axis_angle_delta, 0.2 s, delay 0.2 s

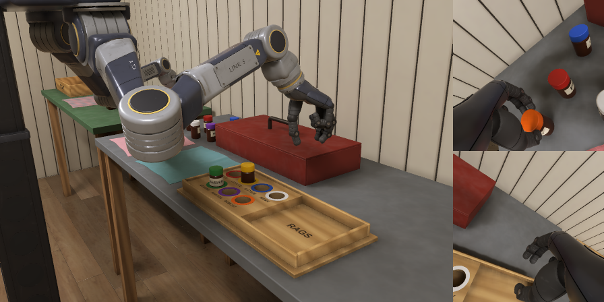R 453 -419 204, 0 0 -100, 98 -20 0, 42, tips 15 18 124, 24 75 125, 6 76 125, -10 40 66, -21 39 60. L 625 470 68, -1 0 -100, -100 0 1, 32, tips 15 -22 125, 24 -69 126, 6 -70 126, -10 -40 66, -21 -39 60. Base. Camera -177 -1068 474, 51 80 -32, 84 -55 -4

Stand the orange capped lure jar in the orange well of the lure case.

right position: 0.0 0.0 0.0; thumb: 0.0 0.0 0.0; index: 0.0 0.0 0.0; middle: 0.0 0.0 0.0; ring: 0.0 0.0 0.0; little: -0.1 0.0 -0.1
left position: 0.0 0.0 -0.1; rotation: -0.23 0.97 -0.03 0.1; gripper: 1.5; thumb: 0.2 -3.0 -1.1; index: -0.2 1.3 -0.4; middle: 0.0 1.3 -0.7; ring: 0.0 0.0 -0.5; little: 0.1 -0.1 -0.5
base: 0.0 0.0 0.0
